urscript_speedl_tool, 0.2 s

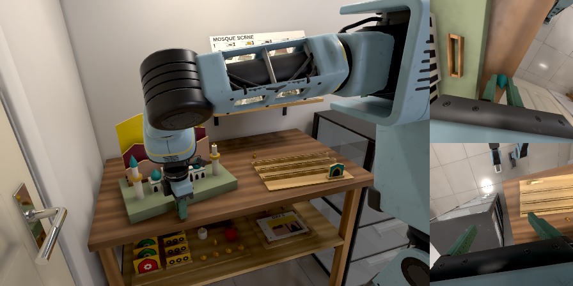R 543 234 866, 0 100 0, -96 0 -28, 110. L -123 490 607, 0 100 0, 44 0 -90, 21. Base. Camera 513, -2 41 91, 100 5 0

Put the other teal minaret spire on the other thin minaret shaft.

speedl(in_tool([0.000, 0.000, 0.000, 0.00, 0.00, 0.00]), a=5) # right
rq_move(0) # right
speedl(in_tool([0.065, -0.037, -0.170, 0.00, 0.00, 0.00]), a=5) # left
rq_move(255) # left
set_base([0.000, 0.000, 0.00])
